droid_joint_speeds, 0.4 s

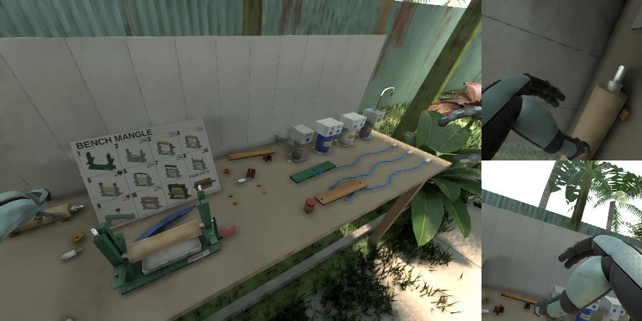R joints 6 63 51 112 125 -79 36, 401 -424 412, 48 62 -62, 80 -2 60, 62, tips 13 2 104, 17 77 106, 3 76 105. L joints 31 61 -17 69 35 -53 40, 586 613 85, 16 46 -87, -93 -24 -29, 62, tips 13 -2 105, 18 -77 106, 4 -77 105. Torso joints 272. Base. Camera 134 -7 575, 81 -7 -58, -8 -100 1

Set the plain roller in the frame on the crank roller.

[0.00, 0.00, 0.00, 0.00, 0.00, 0.00, 0.00, 0.23, 0.000, 0.000, 0.000, 0.000, 0.000, 0.000, 0.000, 0.000, 0.000, 0.20, -0.21, -0.05, -0.42, -0.43, -0.07, 0.22, 0.23, 0.000, 0.000, 0.000, 0.000, 0.000, 0.000, 0.000, 0.000, 0.000, 0.000, 0.000, 0.000, 0.000]
